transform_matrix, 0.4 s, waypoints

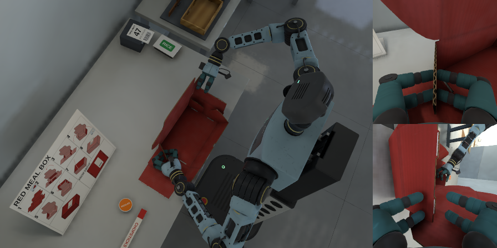R 413 -119 165, -10 85 -52, -5 51 86, 35, tips 19 -25 110, 19 26 111, -19 25 110, -19 -26 110. L 432 164 25, 80 -47 -36, -52 -86 -2, 0, tips 19 8 105, 19 -6 103, -19 -5 104, -19 8 104. Base. Camera 229 621 1594, 10 -37 -92, -85 -51 11
right matrix: -0.994 -0.054 -0.099 0.413 -0.113 0.513 0.851 -0.119 0.004 0.857 -0.515 0.165; gripper: 0.035; thumb: 0.019 -0.025 0.110; index: 0.019 0.026 0.111; middle: -0.019 0.025 0.110; ring: -0.019 -0.026 0.110
left matrix: 0.302 -0.515 0.802 0.432 -0.205 -0.857 -0.473 0.164 0.931 -0.022 -0.364 0.025; gripper: 0.000; thumb: 0.019 0.008 0.105; index: 0.019 -0.006 0.103; middle: -0.019 -0.005 0.104; ring: -0.019 0.008 0.104
base: 0.000 0.000 0.000

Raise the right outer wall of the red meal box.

right matrix: -0.994 -0.046 -0.101 0.374 -0.111 0.435 0.894 -0.104 0.003 0.900 -0.437 0.170; thumb: 0.019 -0.026 0.110; index: 0.019 0.025 0.110; middle: -0.019 0.026 0.110; ring: -0.019 -0.025 0.110
left matrix: 0.254 -0.503 0.826 0.430 -0.222 -0.861 -0.457 0.166 0.941 -0.067 -0.331 0.015; thumb: 0.019 0.003 0.102; index: 0.019 0.003 0.097; middle: -0.019 0.003 0.097; ring: -0.019 -0.002 0.097
